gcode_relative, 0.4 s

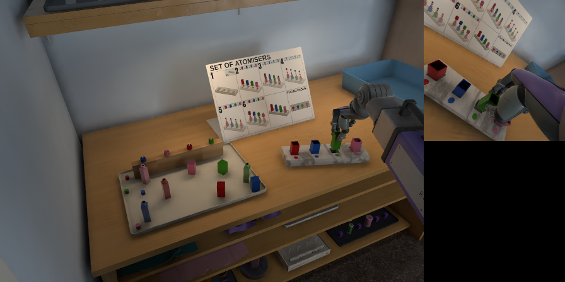R 553 -412 892, 1 -1 -100, 78 -63 1, 18, tips 15 30 122, 23 64 123, 7 63 123, -8 28 65, -17 31 56. Base. Camera 195 430 1466, 63 -52 -57, -66 -75 -5

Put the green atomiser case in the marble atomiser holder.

G91 G1 X-0.3 Y0.1 Z-8.7 A-0.5 B-0.6 C0.3 S3.7
